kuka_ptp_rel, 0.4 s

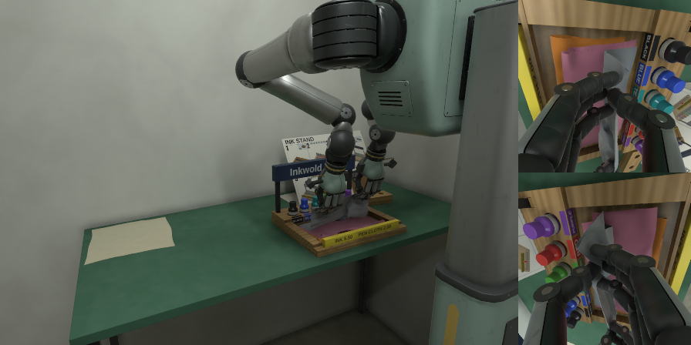R joints 89 21 -125 128 -65 -38 14, 374 -107 112, 29 1 -96, -96 0 -29, 0, tips 0 -13 143, 23 -7 143, 0 4 147, -23 -6 144. L joints 86 9 -125 123 -69 -38 23, 363 57 99, 31 0 -95, 95 -1 31, 0, tips 0 12 143, 23 7 143, 0 -4 148, -23 7 144. Torso joints 852. Base. Camera -440 644 490, 88 -40 -26, -42 -91 -3

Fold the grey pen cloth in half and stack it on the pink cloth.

R: PTP_REL {A1 3.36, A2 2.11, A3 2.78, A4 -2.14, A5 0.26, A6 7.46, A7 -4.49}
L: PTP_REL {A1 2.84, A2 2.02, A3 1.70, A4 -1.08, A5 1.58, A6 5.34, A7 -4.25}
L: GRIP(0.3)
